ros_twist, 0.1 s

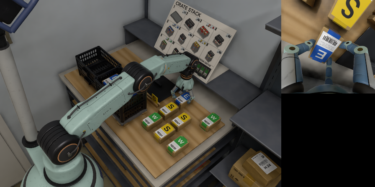R 687 56 55, -1 0 -100, -1 100 0, 64, tips 0 -45 147, 31 22 146, -30 21 146. Base. Camera -100 -584 1091, 43 55 -71, 79 -61 0

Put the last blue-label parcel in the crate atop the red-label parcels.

twist: {linear: {x: -0.023, y: 0.018, z: 0.156}, angular: {x: 0.00, y: 0.00, z: 0.00}}
gripper: {position: 0.049}
thumb: {thumb_x: 0.000, thumb_y: 0.000, thumb_z: 0.000}
index: {index_x: 0.000, index_y: 0.000, index_z: 0.000}
middle: {middle_x: 0.000, middle_y: 0.000, middle_z: 0.000}
cmd_vel: {linear: {x: 0.000, y: 0.000}, angular: {z: 0.00}}
